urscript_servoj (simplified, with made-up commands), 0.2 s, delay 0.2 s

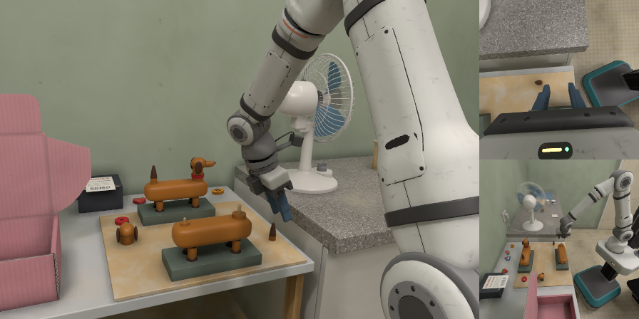R joints 19 23 116 -35 47 -63, 466 -238 114, -15 -40 -91, -94 35 0, 36. Torso joints 449. Camera -6 389 445, 67 -69 -26, -70 -71 5
servoj([0.3280, 0.4073, 2.0216, -0.6153, 0.8251, -1.0925])
rq_move(171)
set_torso([0.449])

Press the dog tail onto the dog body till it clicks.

servoj([0.3651, 0.4037, 2.0837, -0.9331, 0.5466, -1.3533])
